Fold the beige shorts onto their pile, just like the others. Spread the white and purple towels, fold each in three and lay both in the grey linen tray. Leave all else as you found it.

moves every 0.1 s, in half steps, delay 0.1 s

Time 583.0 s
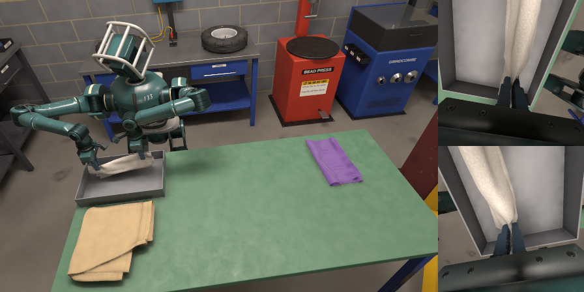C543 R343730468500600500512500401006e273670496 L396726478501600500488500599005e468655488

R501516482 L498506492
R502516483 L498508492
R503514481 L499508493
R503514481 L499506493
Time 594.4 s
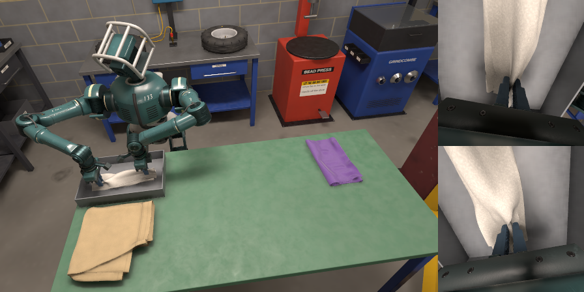C543 R344746459499600510512510401009e280677487 L397745472499599510488490599009e468669483

R499502502517498502505 L499504497517500502504
R501500503515498502500 L501502498517500502500
R501500503515500502500 L501502498515500502503
R499500502513500501500 L501502498513500501500
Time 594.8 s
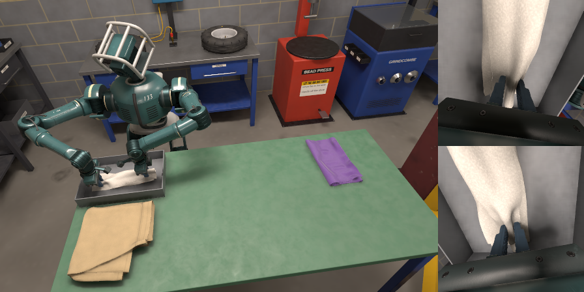C543 R344746459497597522512523403014e283678485 L397745472497597523488477597022e467673482

R500500500509500500500 L501502498511500501500
R500500500504500500500
hold
L498500499501500498500
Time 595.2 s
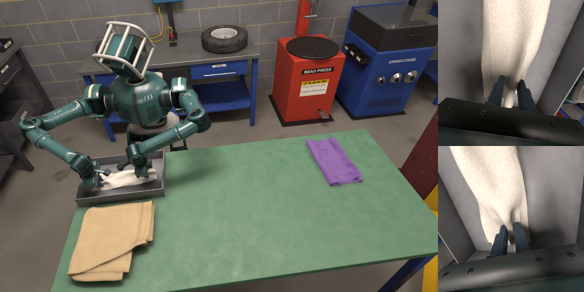C543 R344746459497595531512531406014e284679483 L397746471496595532489468594025e467675481

hold
hold
hold
hold
R500502500 L501502503
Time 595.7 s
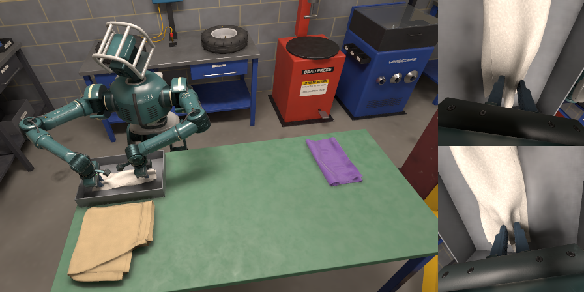C543 R344746459497595531512531406014e284679483 L397746471497594533489467594025e466675481

R500504500 L501504503
R499506502 L500504500
R499506502 L500504500
R499506502
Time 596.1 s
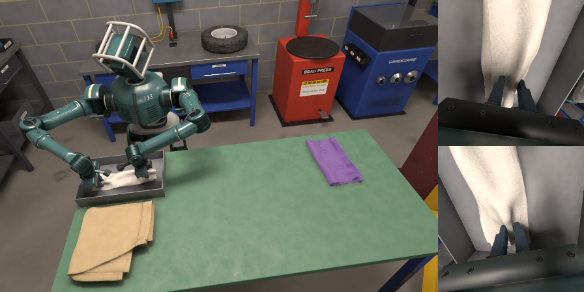C543 R344747460497595530512531406014e284679483 L397746471497595533489467594025e466676481

hold
R499504502502500501503 L500504500
R499504502502500501503
hold
R500506500500500500504 L500504500500500500506
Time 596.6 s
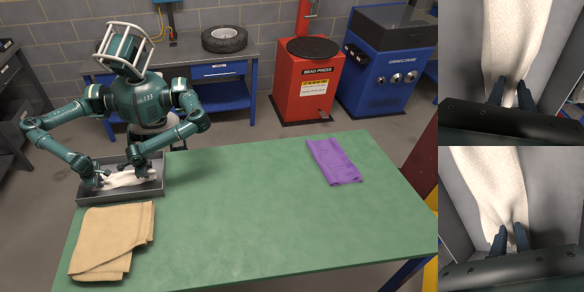C543 R344747460497595531512531406016e284679483 L397746472496595532489468594025e466676481

R499506497494500499500 L501504498496500500500
R500506496489500499508 L501504494489500499510
R501504494489500499500 L500504491489500499500
R500504491489500499505 L500506491491500500506
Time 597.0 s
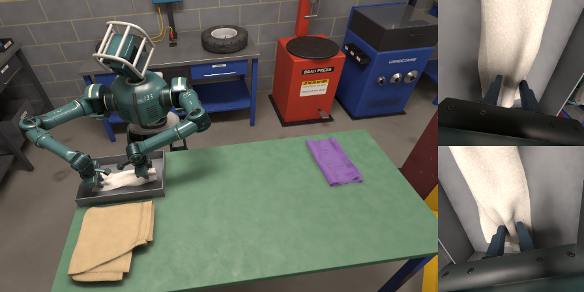C543 R344747459497596527512527404025e283679484 L397746471497596528489471595038e467675481

R500504491491500500500 L502504492491500500500
R501504494494500499506 L502504492492500498506
R501504494494500499500 L502504492494500499500
R499504493494500499505 L502506492496500500507
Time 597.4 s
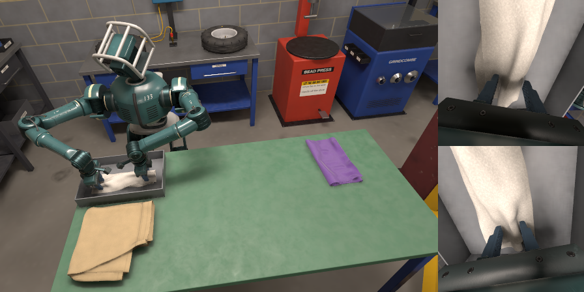C543 R344747458498598520512520403036e282679485 L397746470498598522488478597049e467673481

R499504493494500499500 L502504492496500500500
R501506494496500500505 L500506491496500500506
R501504494496500500500 L500504491496500500500
R501504494498500499506 L502506492496500498506
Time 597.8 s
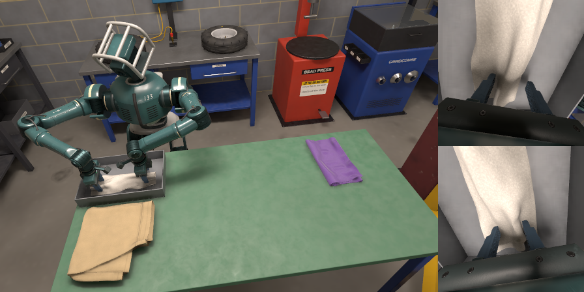C543 R344747457498599515512516402045e282678485 L397747468498598518489482598062e467673482

R501504494498500499500 L502506492
R501506494498500499505 L502504492498500499507
R501506494497500501500 L502504492497500501500
R499506493497500501505 L502506492497498501506
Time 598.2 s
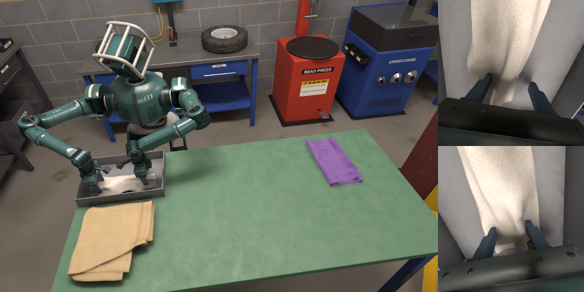C543 R345747456499599513512513402056e281678486 L398747467499599515489485598074e466672482

R502504492498500499500 L502506492498498499500
R502506492498500499506 L500506491498500499507
R501506494 L501504489
R500506496 L502504492500500500500
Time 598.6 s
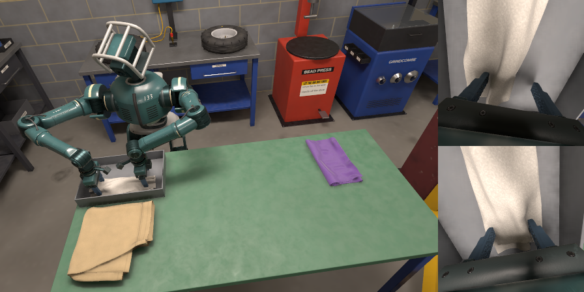C543 R345747454499599510512510401067e282678485 L398747465499599512488488599087e466672482

hold
L501506498
hold
hold
R501504498500500500500 L501500498500500500497
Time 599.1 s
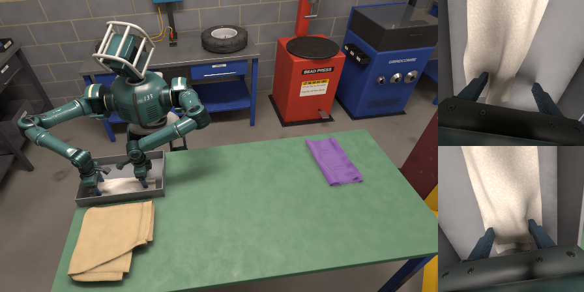C543 R345748454499600510512510401067e282678485 L398747464499599512488488599087e466672482

L501494498500500500496
R500504500500500500500 L499488497
L499484497500500500497
R499504502498500499500 L500484496
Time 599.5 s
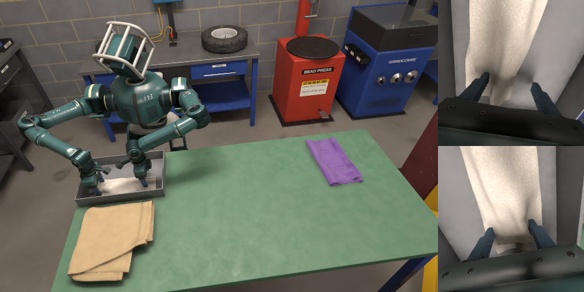C543 R345748453499600509512509401067e282678485 L398745464499599511488489599080e467671482

L501484494498500499496
R500502500 L502486492
R500502500498500499500 L500488491497500501495
R500502500497500501500 L500490491
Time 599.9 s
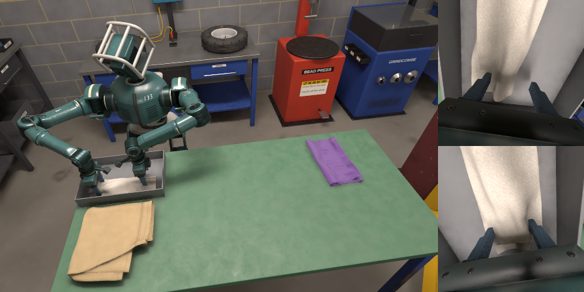C543 R345748453500600508512508401067e281678486 L398742463499599510488490599072e467669482

L501492489498500499488
R500502500500500500500 L502496485
L502496480500500500484
L503498479
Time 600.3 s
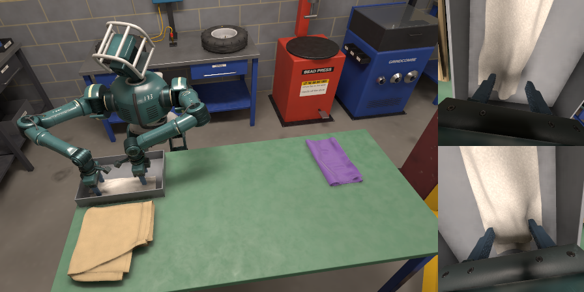C543 R345748453499600506512506401067e281678486 L398740460499600509488491599055e466669482

L502500480497500501493
L501502489
R500500500498500499500 L500504496
L499508497
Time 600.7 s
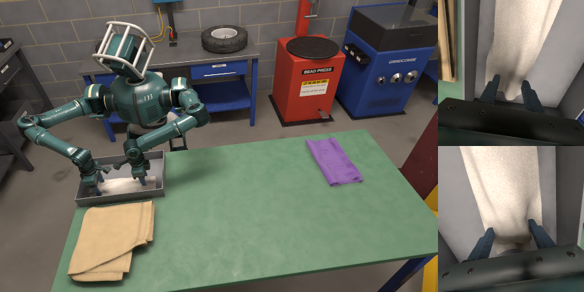C543 R345748453500600506512506401067e281678486 L399740456499600508488492599043e466669482

L499512497
L501514498
R500502500497500501500 L500516500
L499518502
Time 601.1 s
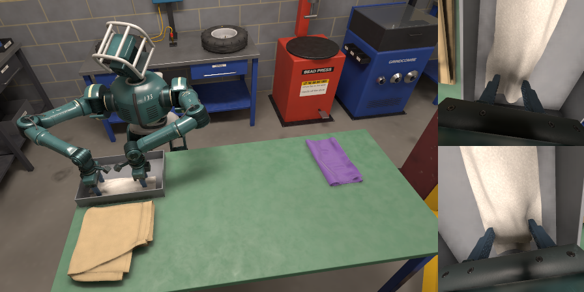C543 R345748453500600505512505401067e280678486 L399742456499600508488492599043e466671482

L500518500
R500500500 L500518500
L500516500
hold
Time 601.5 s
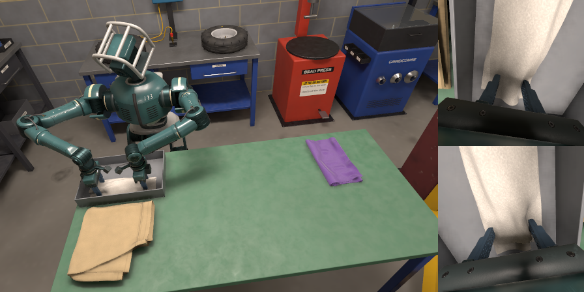C543 R345748453500600504512504401067e280678486 L399746456499600508488492599043e466672481

L500502500498500499497
L500500500498500499496
L500500500500500500509
hold
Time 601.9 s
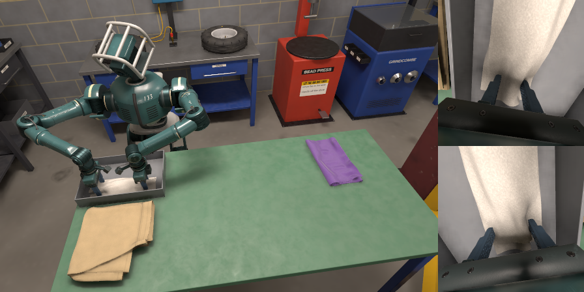C543 R345748453500600504512504401067e280678486 L399747456499600507488493599039e465673481

hold
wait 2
R500504500 L500504500
R500508500 L500506500
R500510500 L500506500
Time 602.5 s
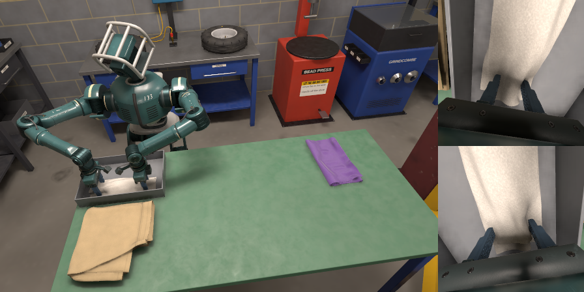C543 R345748453500600504512504401067e280678486 L399748456499600507488492599042e465673481

R499510502500500500500 L500506500
L500508500
hold
L500508500
hold
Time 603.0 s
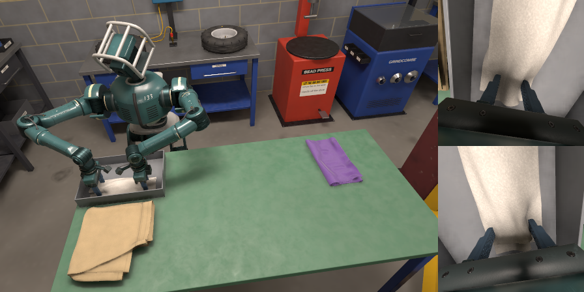C543 R345748453500600503512503401067e280679487 L399748456499600507488493599041e465673481

hold
R500510500503500499505 L500508500502500501506
R499510502 L500508504500500500500
R498510504502500501506 L499508506500500500509
R497510505 L501508507
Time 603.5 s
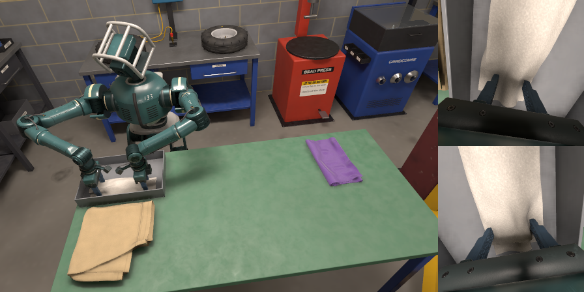C543 R345748454500600503512503401074e280679487 L399748457499600506488494599051e466673481

R498508504503500499504 L502508505500500500506
R499508506503500499500 L500508509
R499510506502500501503 L499508506500500500507
L500508509
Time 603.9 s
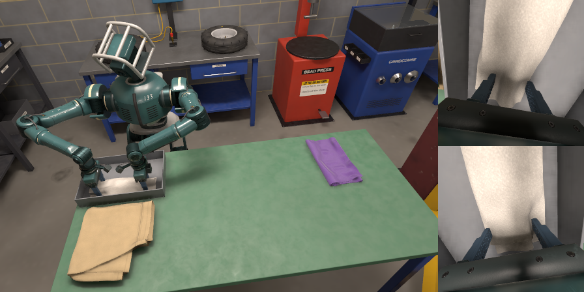C543 R345748454500600502512502401081e279679487 L398748458499600505488495599064e466673481

R497510505503500499504 L501508507502500501506
R498508508 L500508509503500499500
R499510506503500499503 L501508507501500498506
R499510506 L500508509
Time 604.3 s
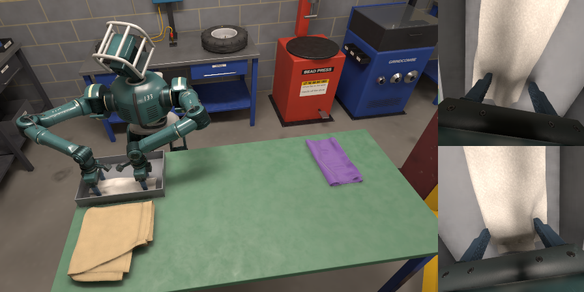C543 R345748455500600501512501401089e279679488 L398748460500600504488496599076e466672481

R499510506504500500504 L501508507502500501507
L500508509
R499510506504500500503 L501508507502500501506
R498508508 L500508509
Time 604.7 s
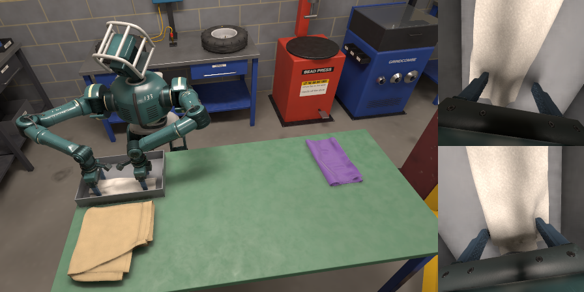C543 R345749456500600501512501401093e278679488 L398748461499600503488497599085e466672482

R499510506504500500504 L501508507503500499506
R498510508 L499508511
L500508509
L501508507
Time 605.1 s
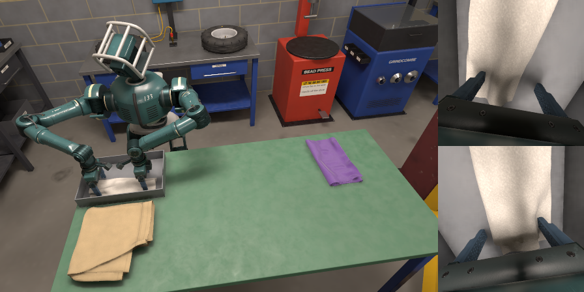C543 R345749457500600501512501401100e278679488 L398748462500600503488497599097e466671482

hold
L501510503
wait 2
R498504504 L501502503504500500497
R498498504504502500497 L501496503504500500495
R498490504 L502490501
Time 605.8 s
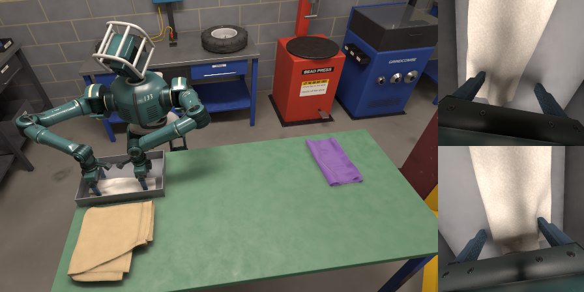C543 R344748457500600501512501401100e278679488 L398748463500600503488497599095e466671482

R501484503 L502484501502498501496
R500482500502500501500 L501482498
R501482498502500501495 L500482496500500500495
R501486498 L500486496
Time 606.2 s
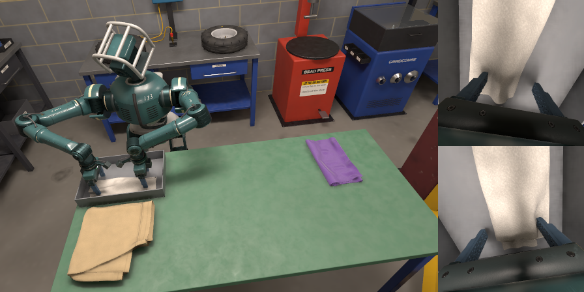C543 R344746457500600503512503401097e278678489 L398745463500600504487496599088e467670482

R499490497500500500490 L501490494500500500483
R499494493 L502492488
R502496488500500500488 L503492481497500501474
R503498486497500501500 L503494479
